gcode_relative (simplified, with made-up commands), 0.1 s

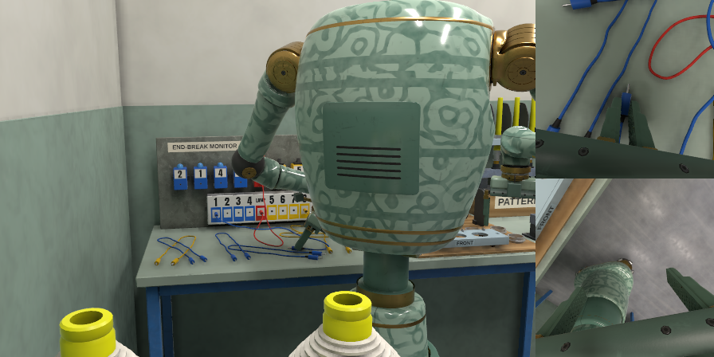R 363 -242 133, 0 0 -100, 0 -100 0, 110. L 300 335 16, -16 50 -85, 95 30 0, 12. Base. Camera -1039 -239 470, 88 45 -17, 45 -89 -1

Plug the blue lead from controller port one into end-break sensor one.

T2 G91 G1 X-3.9 Y1.4 Z12.0 A0.0 B0.1 C1.0 S0.0
